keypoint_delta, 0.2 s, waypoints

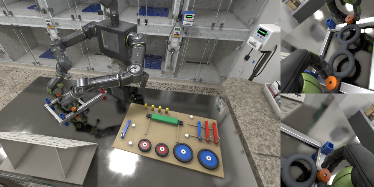R -554 683 706, -4 100 -3, -80 -5 -60, 27, tips 14 25 124, 24 67 126, 6 67 125, -10 43 56, -22 42 51. L -412 680 581, -3 100 0, 100 3 3, 28, tips 15 -24 124, 24 -67 125, 6 -66 125, -10 -41 56, -22 -42 51. Base. Camera 725, 1 69 73, 100 -1 0

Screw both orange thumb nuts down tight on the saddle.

R497500502498500513509500480t500496500i500505500m500504500r500498505l500498505 L500500501503500514497500481t500502500i500496501m500495500r500501506l500502505 B500500500
